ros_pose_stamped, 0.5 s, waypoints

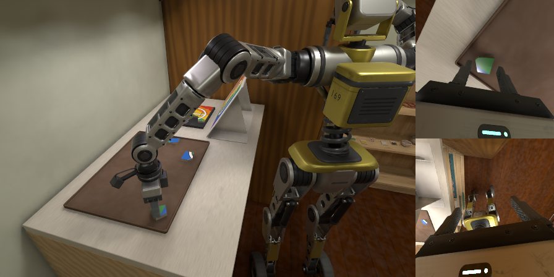R 320 -117 1258, 0 0 -100, 0 -100 0, 110. L -200 630 908, 0 0 -100, 98 20 0, 56. Base. Camera -667 501 1441, 84 -5 -54, -6 -100 0
right_pose: {position: {x: 0.3204, y: -0.1175, z: 1.2578}, orientation: {x: -1.000, y: 0.001, z: 0.001, w: 0.001}}
right_gripper: {position: 0.1100}
left_pose: {position: {x: -0.2004, y: 0.6300, z: 0.9081}, orientation: {x: 0.631, y: 0.776, z: 0.000, w: 0.003}}
left_gripper: {position: 0.0562}
base: {forward: 0.0000, left: 0.0000, turn_left: 0.000}

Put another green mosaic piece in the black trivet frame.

right_pose: {position: {x: 0.3208, y: -0.1168, z: 1.2576}, orientation: {x: -1.000, y: 0.001, z: 0.001, w: 0.001}}
left_pose: {position: {x: -0.2026, y: 0.6304, z: 0.9039}, orientation: {x: 0.632, y: 0.775, z: -0.001, w: 0.001}}
base: {forward: 0.0003, left: 0.0002, turn_left: 0.000}
